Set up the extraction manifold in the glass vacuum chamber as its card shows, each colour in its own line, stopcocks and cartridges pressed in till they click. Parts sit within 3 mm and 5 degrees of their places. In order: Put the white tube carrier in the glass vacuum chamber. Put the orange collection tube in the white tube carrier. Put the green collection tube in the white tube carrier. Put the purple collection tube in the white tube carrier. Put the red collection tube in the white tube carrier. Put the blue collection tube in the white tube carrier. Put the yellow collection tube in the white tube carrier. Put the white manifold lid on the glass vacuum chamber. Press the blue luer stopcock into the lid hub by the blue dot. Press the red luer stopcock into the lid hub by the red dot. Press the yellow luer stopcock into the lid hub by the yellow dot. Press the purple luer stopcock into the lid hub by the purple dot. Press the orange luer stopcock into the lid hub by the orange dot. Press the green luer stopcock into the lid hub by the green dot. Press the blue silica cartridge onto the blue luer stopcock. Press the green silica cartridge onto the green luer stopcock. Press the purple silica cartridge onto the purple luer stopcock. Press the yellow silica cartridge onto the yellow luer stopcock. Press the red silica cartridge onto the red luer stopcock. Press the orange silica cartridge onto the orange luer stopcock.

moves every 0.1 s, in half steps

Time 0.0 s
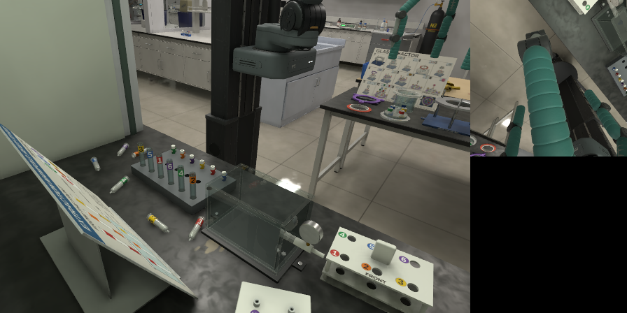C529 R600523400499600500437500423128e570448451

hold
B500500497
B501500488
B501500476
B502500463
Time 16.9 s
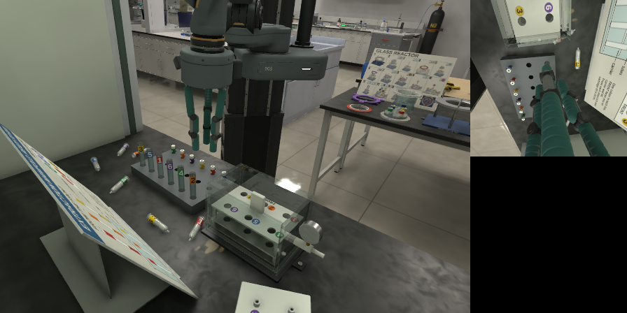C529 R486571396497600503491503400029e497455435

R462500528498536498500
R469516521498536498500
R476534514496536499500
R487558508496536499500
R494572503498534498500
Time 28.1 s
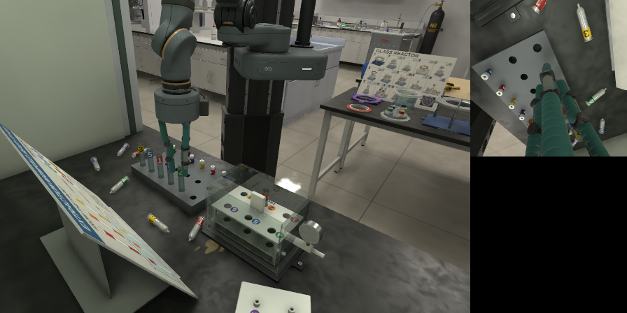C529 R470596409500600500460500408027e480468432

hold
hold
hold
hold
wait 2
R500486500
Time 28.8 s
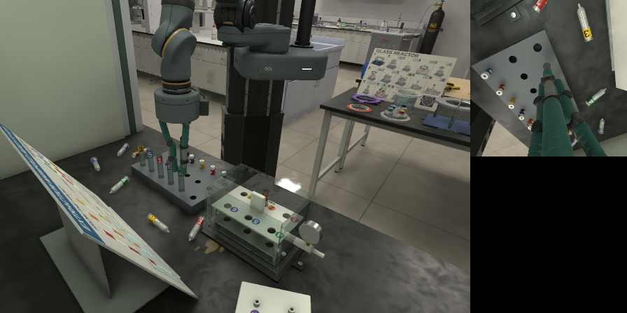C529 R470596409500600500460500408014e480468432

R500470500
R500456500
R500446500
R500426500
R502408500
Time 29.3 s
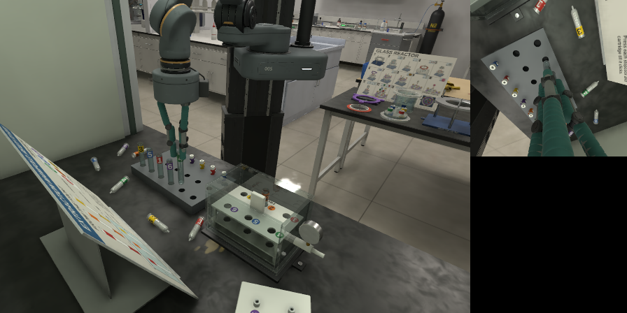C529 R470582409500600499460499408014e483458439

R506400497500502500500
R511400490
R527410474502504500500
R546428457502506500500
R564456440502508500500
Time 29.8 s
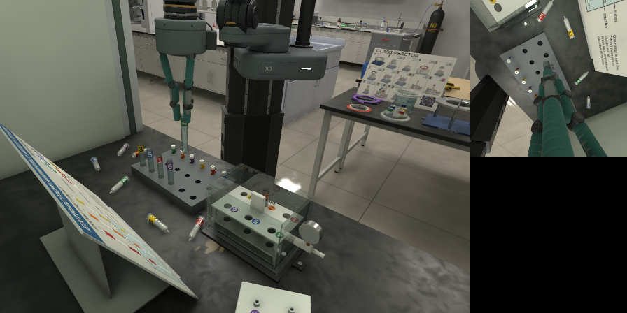C529 R476557405499600499457499410014e493448449

R573482429502510500500
R576496426500512500500
R576502426500512500500
R578502426500512498500
R578502426498510498500
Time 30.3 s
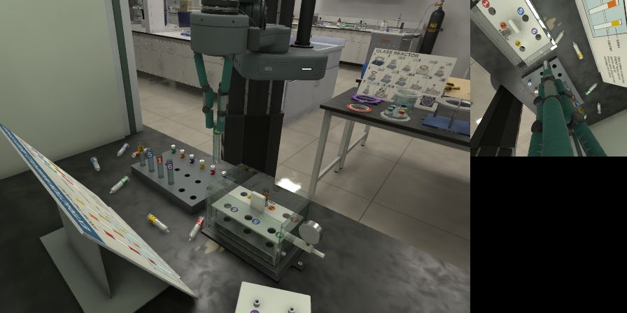C529 R496555385499600500448500415014e505452436

R576502426498510500500
R577502428498512500500
R577502428498512500500
R575506429498510500500
R564528438498508500500
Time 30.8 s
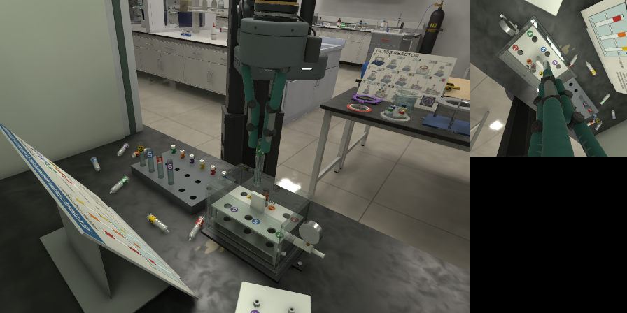C529 R515556368499600500440499420014e518461421

R550550452498506500500
R524568472
R507572491e497534482
R498560500
R496540503
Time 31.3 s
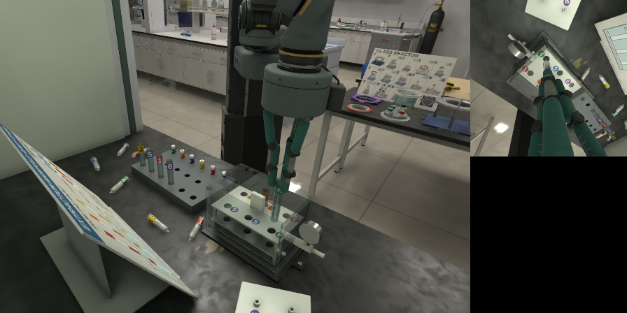C529 R524572359498600500437499422014e523473413

R498520502
R500506500
hold
hold
R500500500
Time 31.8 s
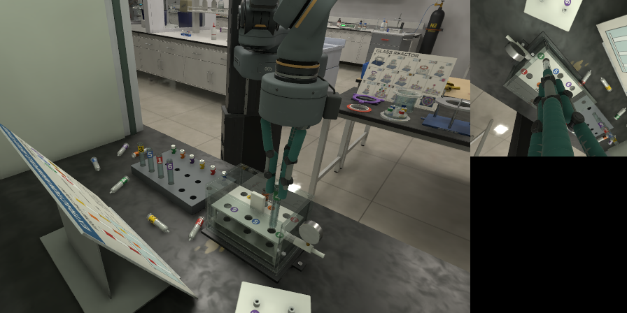C529 R524575359499600499437499422014e522473412

R500502500
R498508500500502498500
R496518501499502496500
R496530499
R500542498500500498500
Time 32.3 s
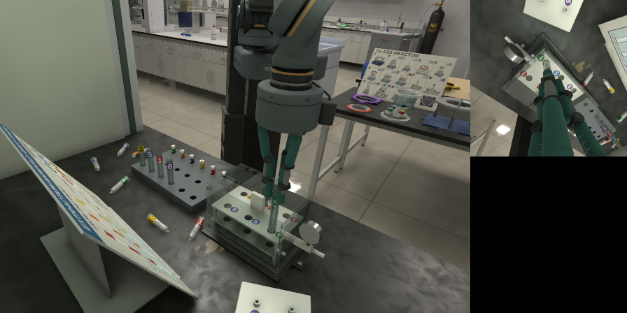C529 R523578359500600499437500423014e521475411

R502554498
R502558498
R500546498
R500530500
R500514500
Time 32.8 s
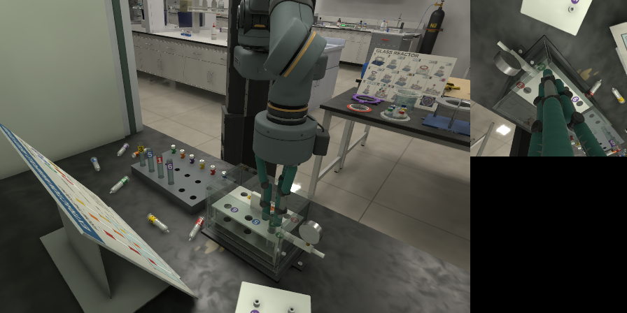C529 R523591359501600499437500423014e521483408

hold
hold
R500500498500500500504
hold
hold
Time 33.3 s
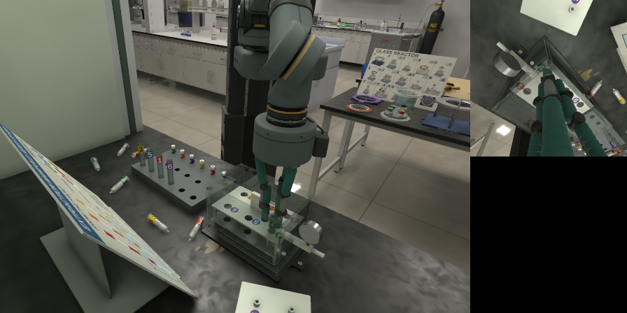C529 R523591359501600499436500423017e521483408

hold
hold
hold
R500486500
R500470500
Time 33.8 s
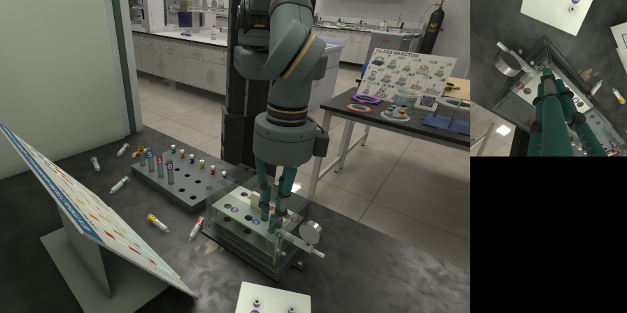C529 R523591359501600499436500423019e521482408

R500454502
R497448505502500500509
R479450523
R456460543
R436476560500500500500
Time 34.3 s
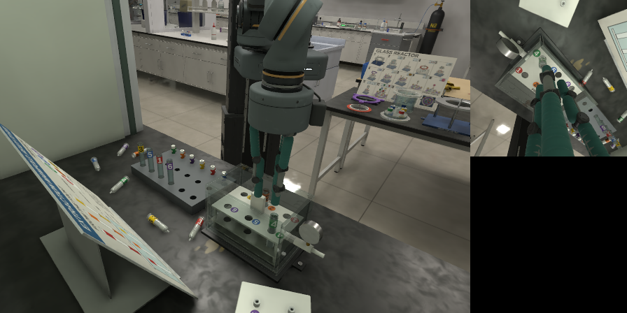C529 R520579362501600499437500423028e518472414

R423492572
R422502576
R422502576
R422502576502500502500
R420502576
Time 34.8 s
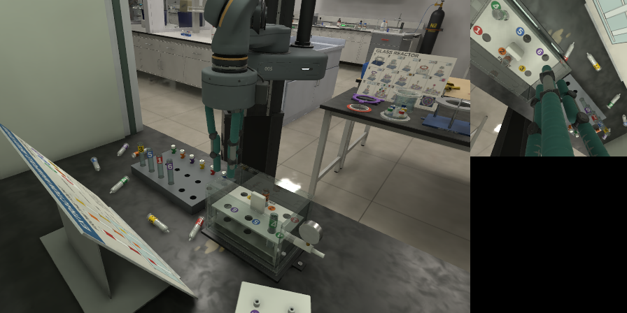C529 R498577383501600499437499423028e503462426

R422502576
R422502574
R422502574
R422500576
R422500576
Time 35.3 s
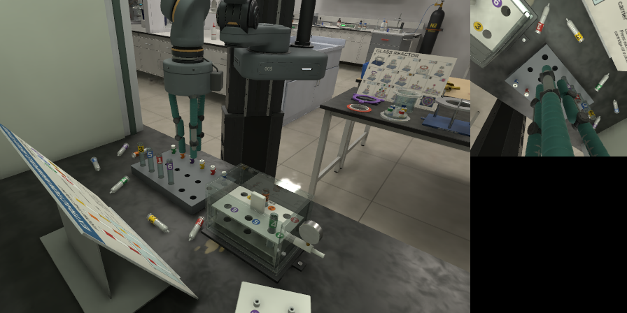C529 R476578403501600499437500422028e488457438

R423506572502502502500
R436526560
R456546543
R477550524
R493540505
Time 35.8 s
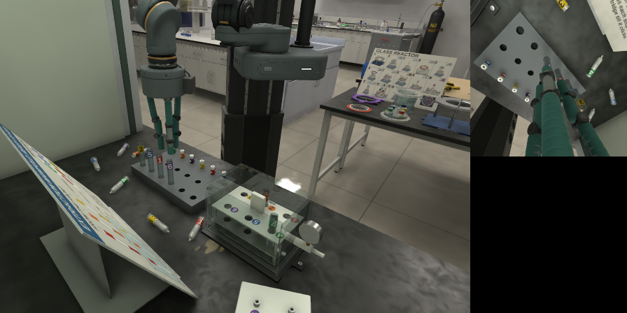C529 R462584417500600500436500423028e476460443

R500522500
hold
hold
hold
R498514498
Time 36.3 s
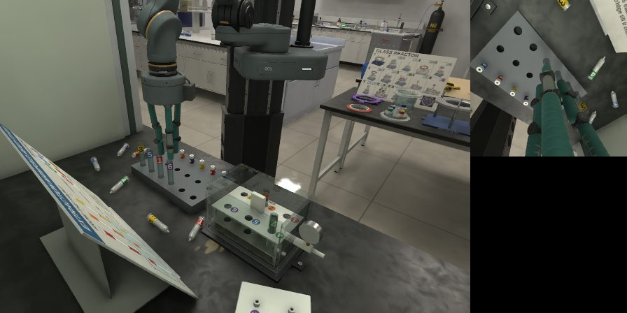C529 R462588417500600500436500423028e475462441

R498528498
R500534500
R500532500
R500520500
hold
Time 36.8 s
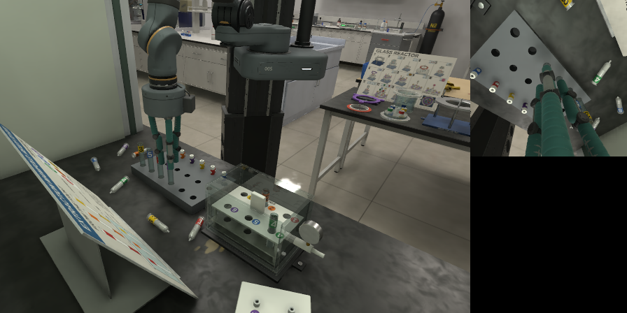C529 R462596417500600500436500423028e473467437

hold
R500498500498500500484
hold
hold
hold
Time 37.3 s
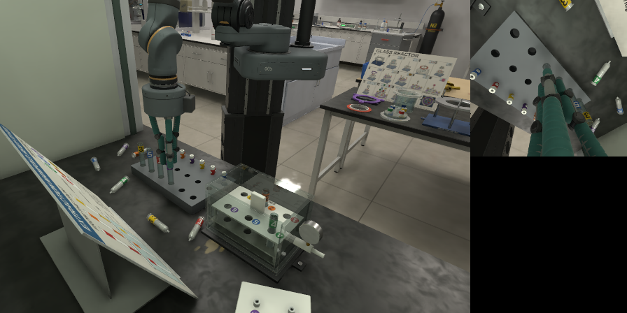C529 R462596417500600499436499423017e473467437

hold
hold
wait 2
R500486500
R500468500
R500452502
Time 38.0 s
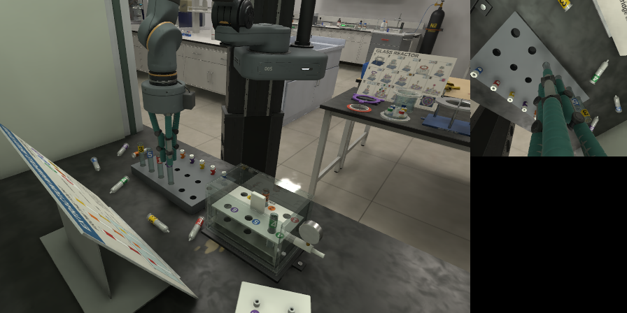C529 R462592417500600499436499423015e474464439

R500440502
R502420500
R502402500
R507394495
R516398486e535462547
